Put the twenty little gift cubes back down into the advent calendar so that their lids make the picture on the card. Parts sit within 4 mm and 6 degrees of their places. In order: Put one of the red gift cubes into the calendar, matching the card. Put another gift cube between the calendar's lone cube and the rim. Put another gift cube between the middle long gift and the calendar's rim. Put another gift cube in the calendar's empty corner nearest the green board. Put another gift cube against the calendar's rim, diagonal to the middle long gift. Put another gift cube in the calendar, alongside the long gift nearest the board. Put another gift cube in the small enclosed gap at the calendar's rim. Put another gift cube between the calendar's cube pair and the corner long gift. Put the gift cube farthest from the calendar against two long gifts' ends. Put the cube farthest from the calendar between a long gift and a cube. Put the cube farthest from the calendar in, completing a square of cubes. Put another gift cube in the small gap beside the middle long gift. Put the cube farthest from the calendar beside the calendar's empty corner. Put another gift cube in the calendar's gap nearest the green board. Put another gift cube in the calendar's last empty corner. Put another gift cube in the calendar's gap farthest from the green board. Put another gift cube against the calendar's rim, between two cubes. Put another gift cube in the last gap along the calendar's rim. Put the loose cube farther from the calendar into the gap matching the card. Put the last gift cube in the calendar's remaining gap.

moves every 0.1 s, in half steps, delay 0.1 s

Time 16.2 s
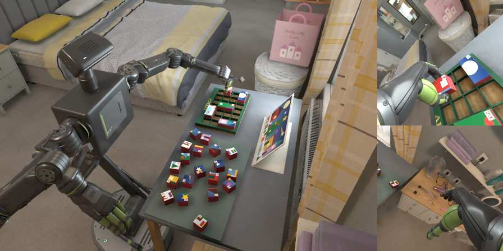C544 R434687352500600500593500463096t515488623i521606624m504606625r487607622l472604602e349680351 L549765613495599512463509407041t515482624i523426625m506426625r490458556l478459551e469694587

L500498494
L499498496
hold
hold
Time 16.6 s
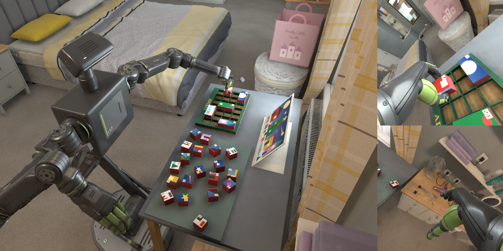C544 R434687352500600500593500463096t515488623i521606624m504606625r487607622l472604602e349680351 L549765612495599512463509407041t515482624i523426625m506426625r490458556l478459551e469694587

L492496501
L487498501
L488508503501502497500
L493522503
